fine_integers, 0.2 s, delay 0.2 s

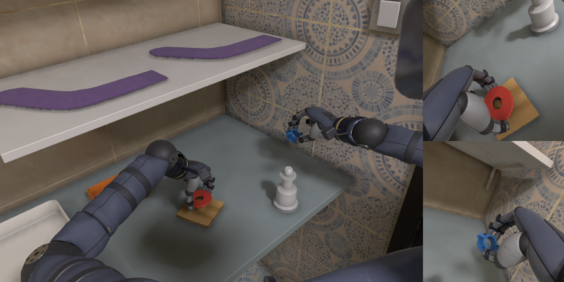R 738 -58 165, 44 46 -77, 80 19 57, 22, tips 16 27 124, 25 64 125, 6 63 125, -10 43 56, -22 42 51. L 623 227 55, 0 0 -100, -81 58 0, 62, tips 15 -3 124, 23 -80 125, 6 -81 125, -10 -41 58, -22 -41 53. Base. Camera -72 189 674, 84 0 -54, -4 -100 -5
73801,-5775,16535,16469,23422,10202,2199,1628,2662,12436,2522,6414,12533,608,6309,12515,-1009,4348,5561,-2206,4232,5071,62251,22693,5498,-14359,27901,-7,6221,1516,-334,12433,2349,-8050,12542,612,-8059,12491,-978,-4109,5791,-2159,-4053,5251,0,0,0

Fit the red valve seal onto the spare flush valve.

73792,-5781,16542,16461,23453,10193,687,1933,5764,11332,2124,4517,11833,524,5012,12012,-1020,4375,5543,-2144,4150,5143,62648,18527,10116,-13451,27803,-1528,4739,1575,-1053,12454,2292,-7550,12515,616,-7882,12476,-983,-4139,5742,-2130,-4071,5204,-2,0,-1
